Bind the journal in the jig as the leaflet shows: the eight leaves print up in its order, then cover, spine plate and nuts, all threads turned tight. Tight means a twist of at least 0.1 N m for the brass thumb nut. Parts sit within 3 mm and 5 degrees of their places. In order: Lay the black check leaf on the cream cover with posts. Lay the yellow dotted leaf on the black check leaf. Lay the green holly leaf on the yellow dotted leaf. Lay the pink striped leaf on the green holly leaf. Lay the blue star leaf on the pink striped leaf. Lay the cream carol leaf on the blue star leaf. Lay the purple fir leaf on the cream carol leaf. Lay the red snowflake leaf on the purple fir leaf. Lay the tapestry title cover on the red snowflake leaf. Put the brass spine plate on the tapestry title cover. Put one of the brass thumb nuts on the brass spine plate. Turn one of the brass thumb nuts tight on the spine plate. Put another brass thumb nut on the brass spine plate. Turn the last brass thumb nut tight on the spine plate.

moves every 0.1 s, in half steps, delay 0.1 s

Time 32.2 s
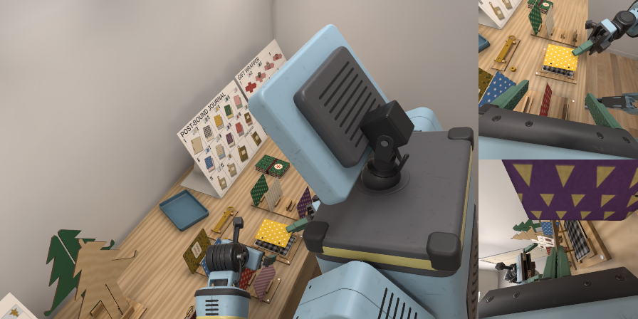C539 R521747457406521471518598513001e646713476 L496731426532571563589500455110e481719319

R500512500
R500512500
R500510500
R502508501
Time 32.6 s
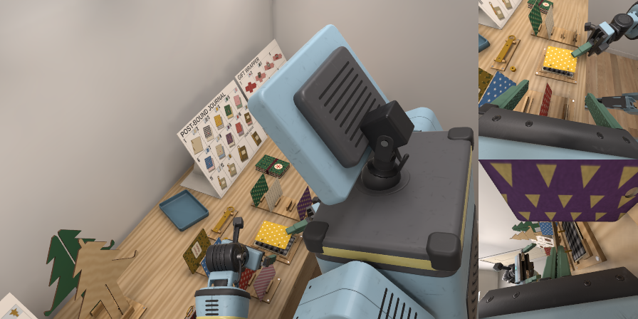C539 R521750456406521471518598513001e646715474 L496731426532571563589500455110e481720319

hold
hold
hold
hold
R500502500500500500537
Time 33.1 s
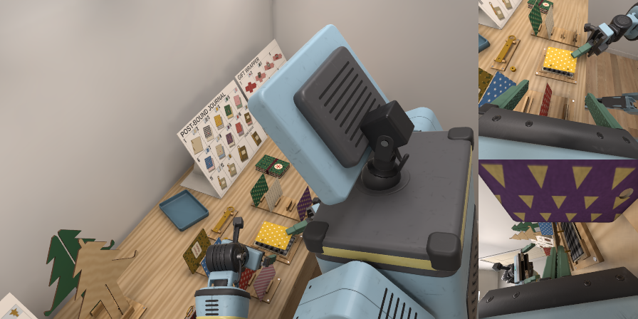C539 R521750457406521471518598513001e646716473 L496731426532571563589500455110e481719319

hold
hold
hold
hold
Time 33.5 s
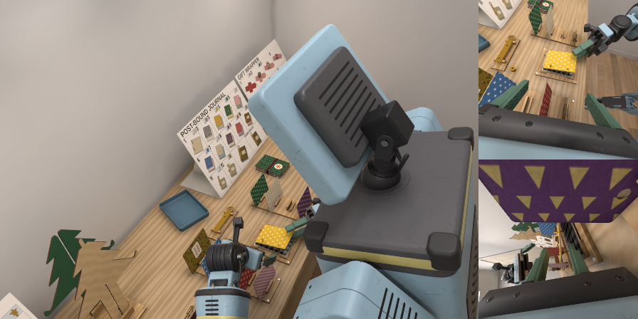C539 R521750457406521471518598513038e646716473 L496731426532571563589500455110e481719319

hold
hold
hold
R507500512
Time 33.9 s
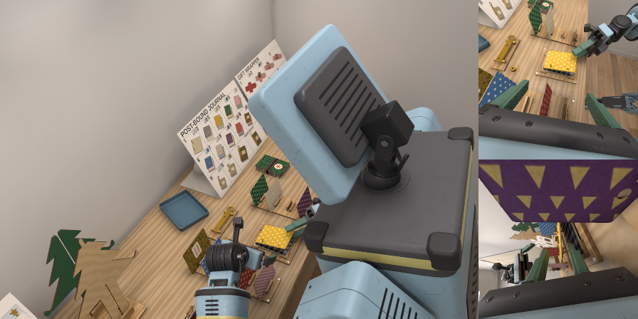C539 R521750457406521471518598513038e646716473 L496731426532571563589500455110e481719319

R513498527
R522496533
R528490535502498501488
R524470525512486503500
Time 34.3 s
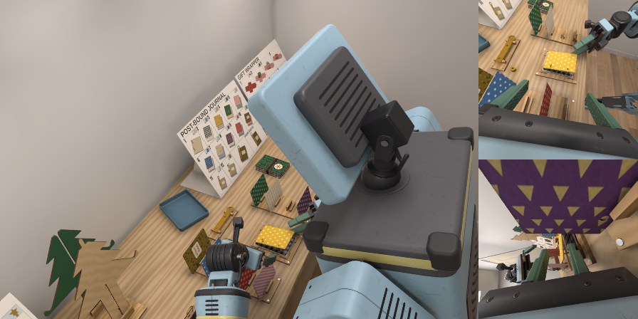C539 R525749463407521471518597514033e650714470 L496731426532571563589500455110e481719319

R515446513521474508500
R506432508528464512500
R499428510534456514500e480464573
R489434524535454516500e461470580
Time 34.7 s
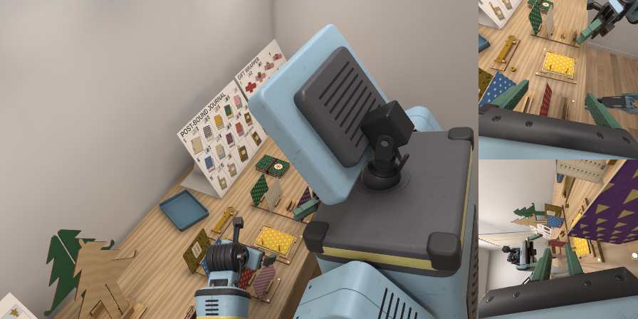C539 R527735466415522452504593536026e649706482 L496730426532571563589500455110e481719319

R480444542537454517500e445482578
R473460561537454515500e432490574
R467472572537456515500e420490571
R466480578536458514500
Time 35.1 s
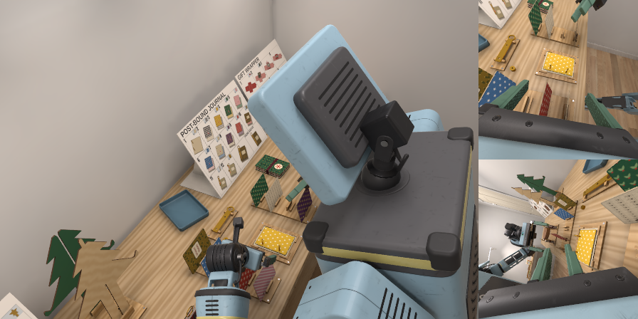C539 R522726478432530433477578558026e634703499 L496730426532571563589500455110e481719319

R467490582534460514500
R468496585534462514500e404510538
R469500581534464514500
R467504582534464514500
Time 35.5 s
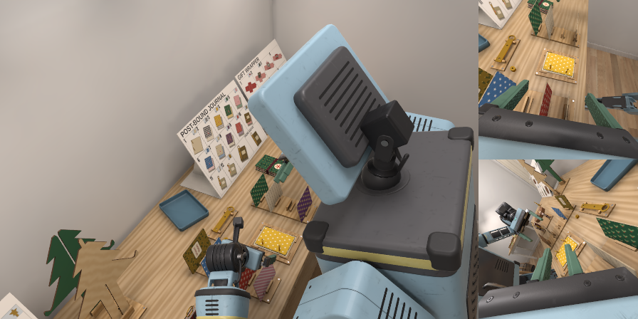C539 R515724496450542424451559564026e614704508 L496731426532571563589500455110e481720319

R464506585536462514500
R466510586538458513500
R467516582538458513500
R469520572537460515500
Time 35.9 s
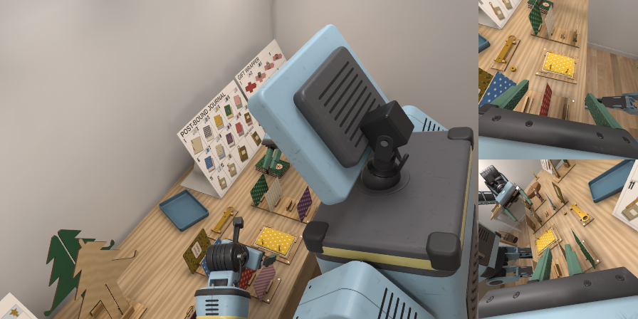C539 R507726515468558425427536558026e589700512 L496731426532571563589500455110e481720319

R476524558534462512500
R483530539526470509500
R490536514515486504500
R497536495
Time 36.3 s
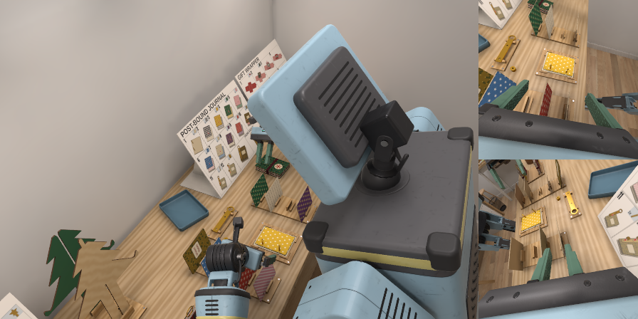C539 R504732523480569431414521546026e575695512 L496731426532571563589500455110e481720319

R500520492502500501500
hold
hold
hold
R499520489
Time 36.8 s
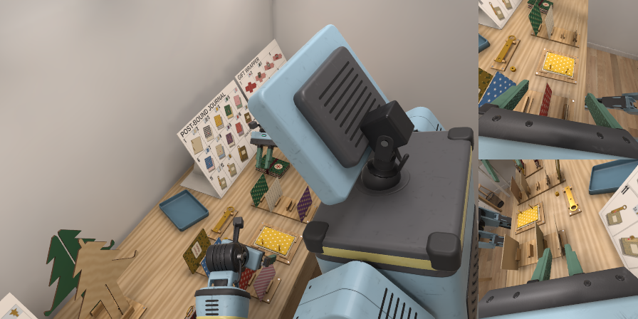C539 R504735522480570431413520546026e576697512 L496731426532571563589500455110e481720319

R499540481
R500544479
R500536484
R501524490
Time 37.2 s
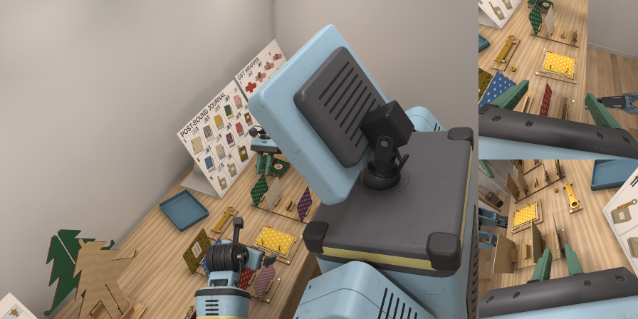C539 R503742518480570431414520546026e577701510 L496731426532571563589500455110e481720319

R499512496
R499506498
hold
hold
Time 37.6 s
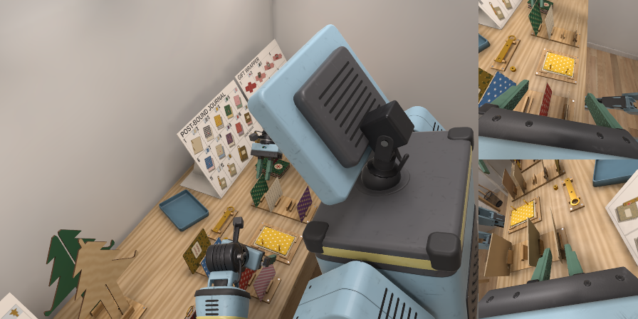C539 R503745517480570431414520546026e577702509 L496731426532571563589500455110e481720319

R502500501501498498474
hold
R500500500500500500500
hold
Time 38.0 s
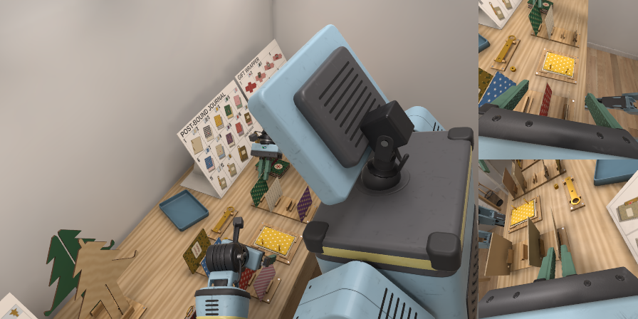C539 R504745517481570431413521545002e577701510 L496731426532571563589500455110e481720319

hold
hold
R496492501
R495480503
R493466504
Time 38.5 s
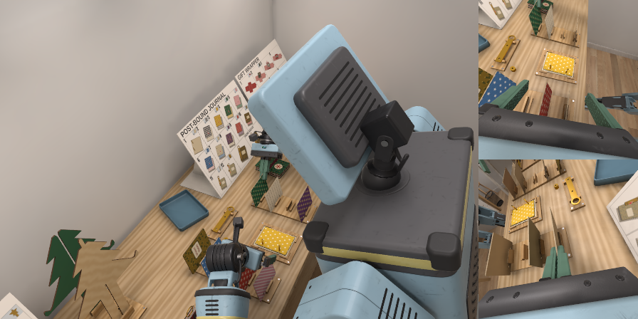C539 R503744517481570431413521545001e577701510 L496731426532571563589500455110e481720319

R491456504498502501500
R488448492492512500500
R486444482484522498500
R492442471477530494500e538504506
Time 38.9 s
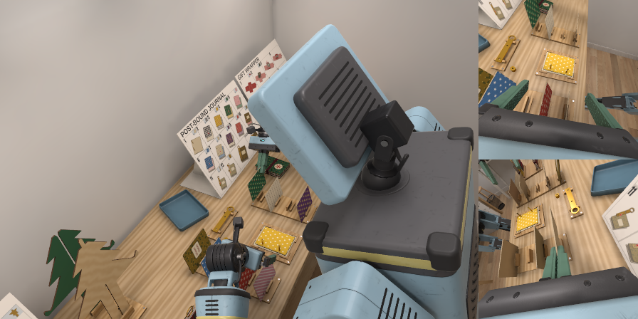C539 R501734516477567430416523550001e578700511 L496731426532571563589500455110e481720319

R496442463473536492500e553510504
R503448453469542491500e569520497
R509458444465546490500
R520470437463546490500
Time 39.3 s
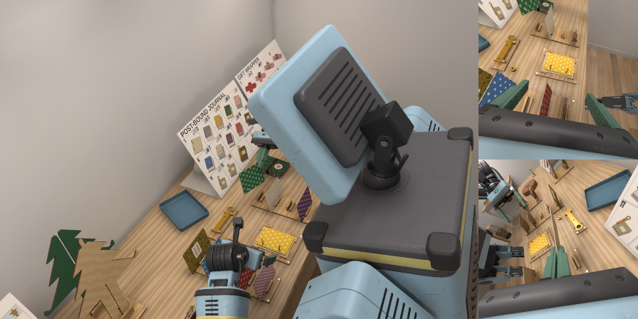C539 R501722508459554426435539565001e593703511 L496730426532571563589500455110e481719319

R528480429461546489500
R533490428462546487500e614504480
R534500429464544488500e612490477
R536506429466542488500
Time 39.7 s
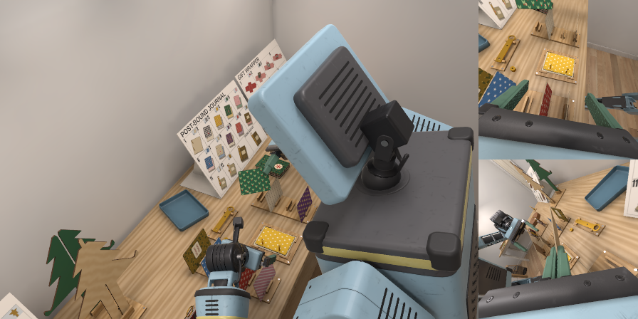C539 R507719493438539432464563569001e617704506 L496731426532571563589500455110e481720319

R538512430466540488500
R538518430464540488500
R536524429462544487500
R536532431461544489500
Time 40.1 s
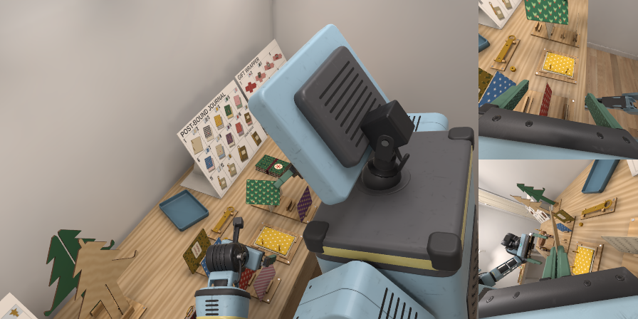C539 R515722477422529445491582557001e637703497 L496731426532571563589500455110e481719319

R532538436461542489500
R525546447463538490500
R517552455467534493500e528514458
R510558463470530496500e518530449
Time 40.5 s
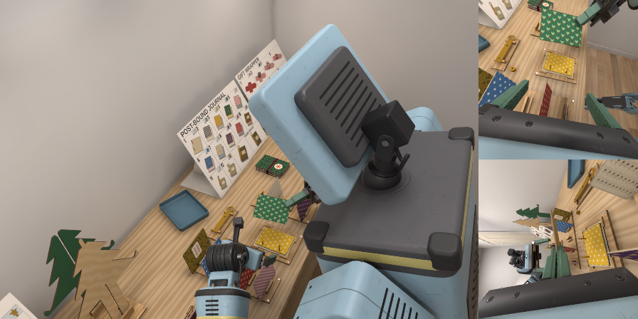C539 R521731464410523464512594531001e647704486 L496731426532571563589500455110e481719319

R504558472474522497500e512546433
R500548484484514498500e507546431
R500536494e502534449
R500524500498500499500
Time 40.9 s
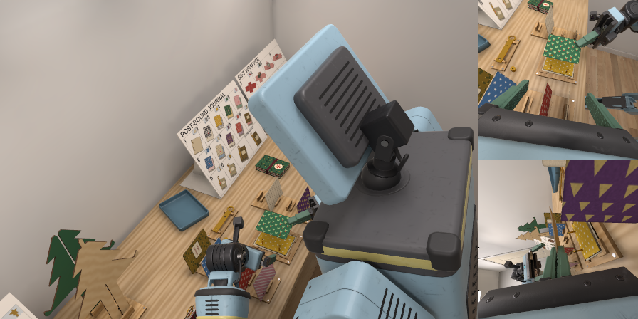C539 R522742459405520475517598513001e649713472 L496731426532571563589500455110e481720319

hold
hold
hold
R501502498
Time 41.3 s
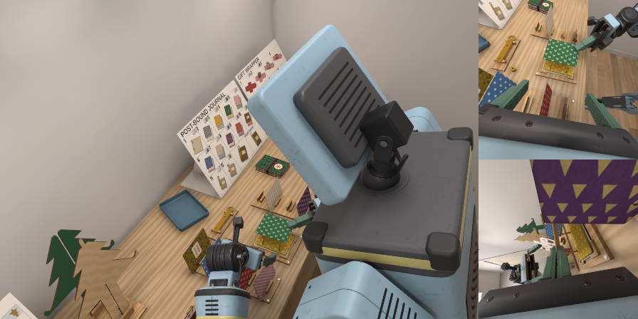C539 R522744459405520474517598513001e649714471 L496730426532571563589500455110e481720319

R500506494501496498500
R498508491501494498500
R496508491500494500500
R496508491500494500500
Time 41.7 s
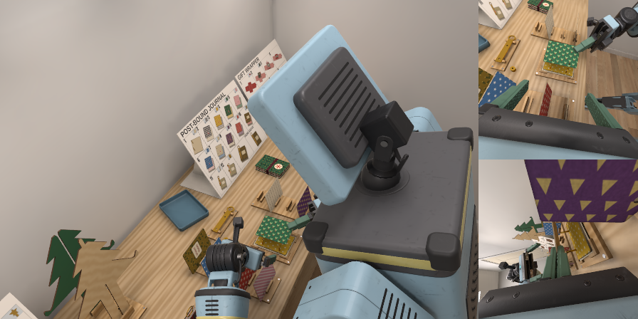C539 R522746458406521471517598514001e648715471 L496731426532571563589500455110e481720319

R497506495
R501506498
R500508500
R500510500
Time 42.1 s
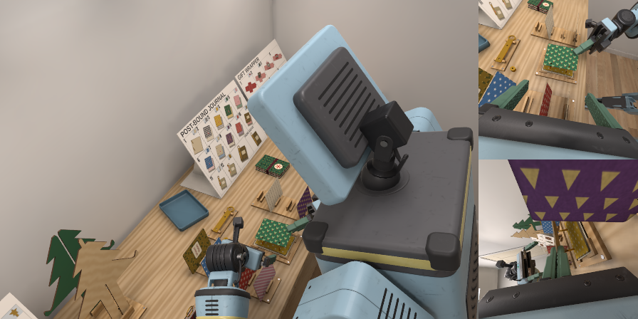C539 R521747457407521469517598514001e647716470 L496731426532571563589500455110e481720319

R500510500
R502512501
R502510501
R499508502
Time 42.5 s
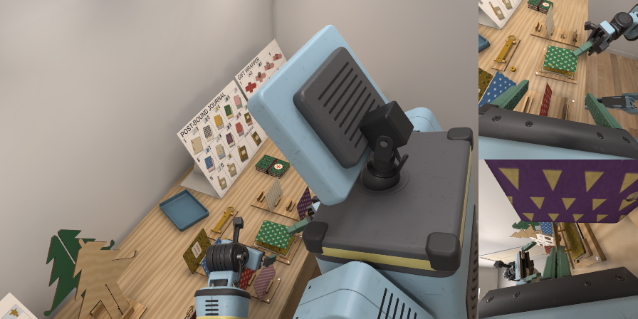C539 R521749457407520469517598514001e647718468 L496731426532571563589500455110e481720319

R499506502
hold
hold
R502502501500500500533
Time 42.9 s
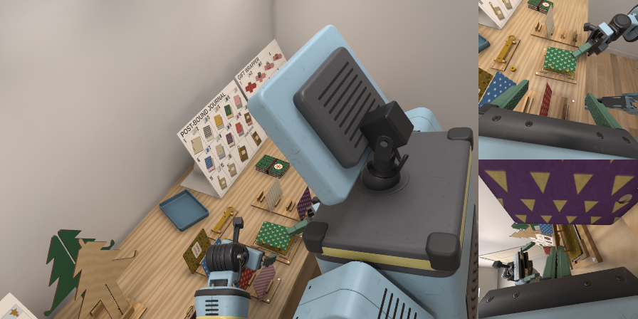C539 R521750457407520469517598514001e647718467 L496731426532571563589500455110e481720319

hold
R500500500
hold
hold
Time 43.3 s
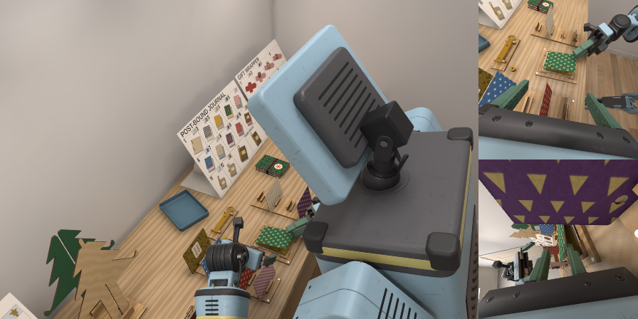C539 R522750457407520469517598514034e647718467 L496731426532571563589500455110e481720319

hold
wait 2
R507500512
R514498525
R522496533
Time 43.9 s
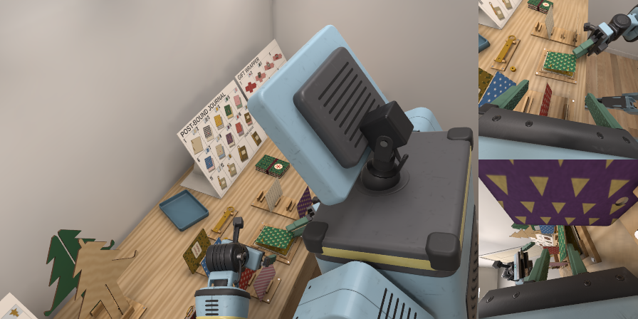C539 R522750459407520469517598514034e648718466 L496731426532571563589500455110e481720319

R526492534502498501492
R523482523512488503500
R519472507523476506500
R510466493532466511500
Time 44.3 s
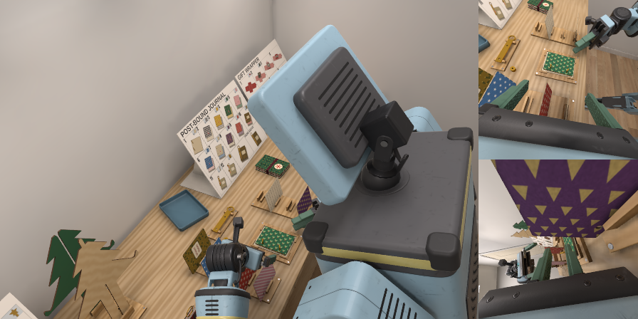C539 R528747464409521465514597521026e651714468 L496731426532571563589500455110e481720319

R503466480536460512500
R496464470538456513500e476482564
R491466464538456513500e469482568
R485472463538456513500e457490565
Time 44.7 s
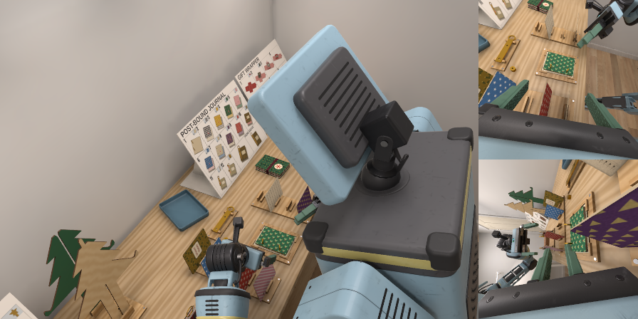C539 R528739460421526445494587549026e646711481 L496730426532571563589500455110e481719319

R480476461537456515500e445496564
R473478461537456515500e433500562
R470482460537454515500e420508555
R467488462536454512500e411516544
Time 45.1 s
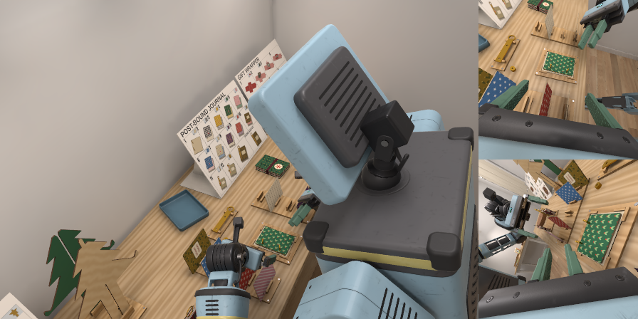C539 R523734451439537430466568565026e631711494 L496731426532571563589500455110e481719319

R465492463536454512500
R464494465536454514500
R464498467537454515500
R465502468536456514500
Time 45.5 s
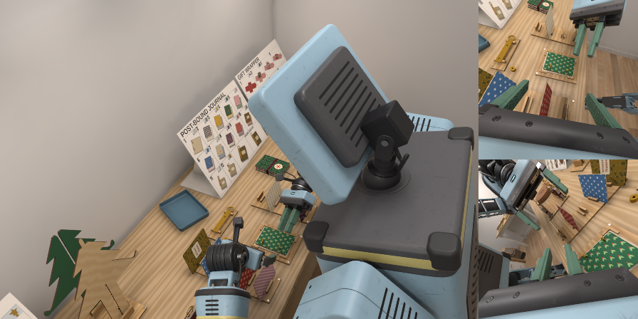C539 R515732443460552424437545564026e609716499 L496731426532571563589500455110e481719319

R467504470534456514500
R473510472532460511500
R477514471526468509500
R483522472515482506500
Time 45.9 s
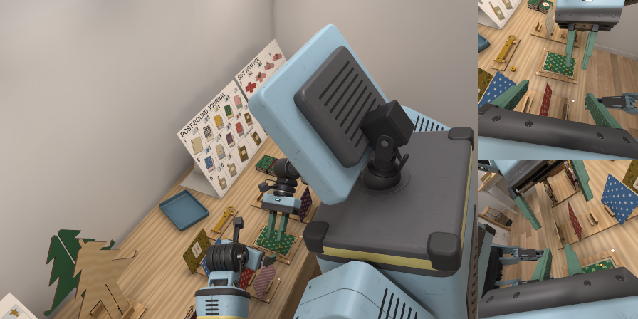C539 R508734436478568430416524549026e589718499 L496731426532571563589500455110e481719319

R490524475
R496516484
hold
hold
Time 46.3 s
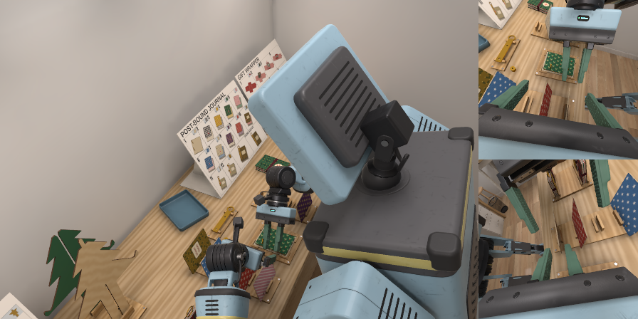C539 R506738431480570432413520545026e586720497 L496731426532571563589500455110e481719319

hold
R497514487
R494528471
R490532468
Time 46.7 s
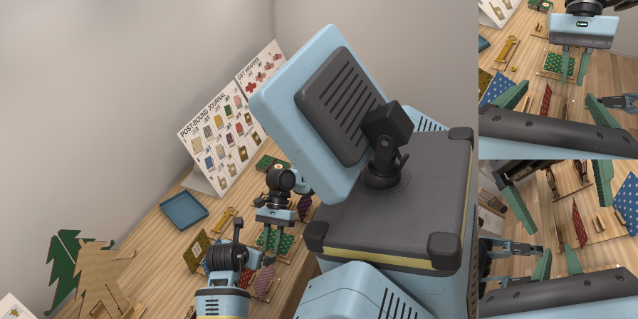C539 R505741428480570431413520545026e586721494 L496731426532571563589500455110e481719319

R491528473
R495520482
R499510489
hold
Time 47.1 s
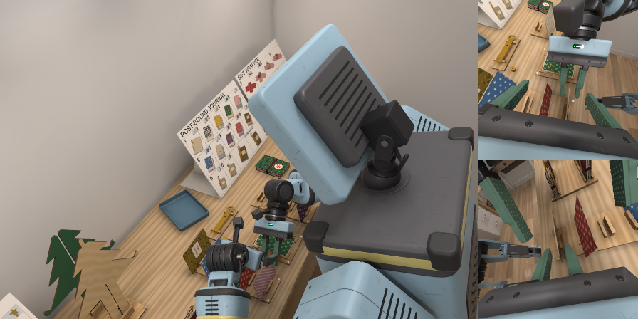C539 R504746424480570431413520545026e585724491 L496731426532571563589500455110e481719319

R500502500
R500500500500502500474
R500500500
hold
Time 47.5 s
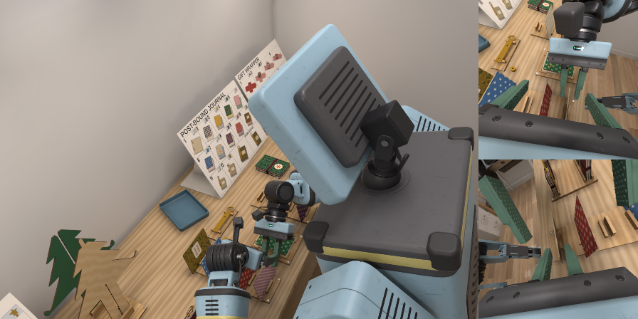C539 R504746424480570432414520546011e585724491 L496731426532571563589500455110e481719319

hold
hold
hold
R498492501
R495480503500500500500
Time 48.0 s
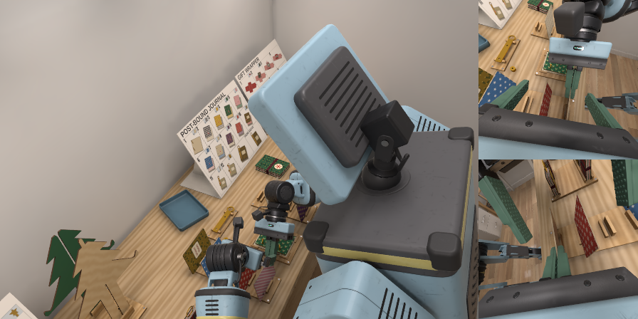C539 R504745424480570432414520546001e585724491 L496731426532571563589500455110e481719319

R493466504
R492460508498502499500
R498466520488514497500
R509478536479526492500
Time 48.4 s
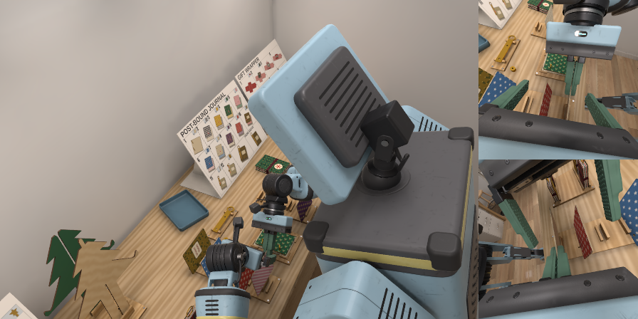C539 R503738426478568430416523549001e584722493 L496731426532571563589500455110e481719319

R518482540470536489500
R523480537464542488500
R528482533462544487500
R533482532460544487500e603496489
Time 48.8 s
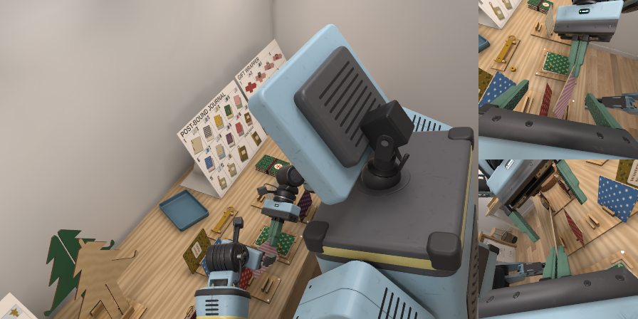C539 R508733435461552424436544563001e603721495 L496731426532571563589500455110e481719319

R535484532460544487500e605492481
R535488532462544487500
R533492532462544487500
R531496531460544487500
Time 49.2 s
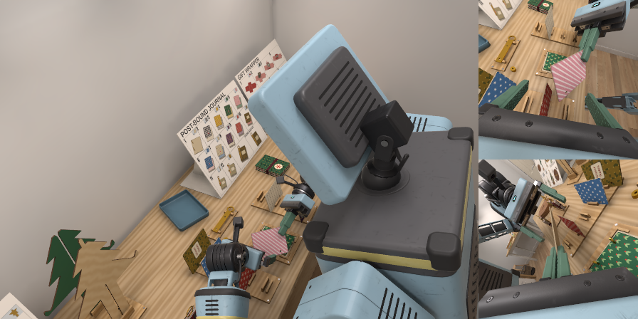C539 R515731442440535428464568563001e625718491 L496730426532571563589500455110e481720319

R529500531460544487500
R524506534462544487500
R518514534463544485500
R513522535463544483500
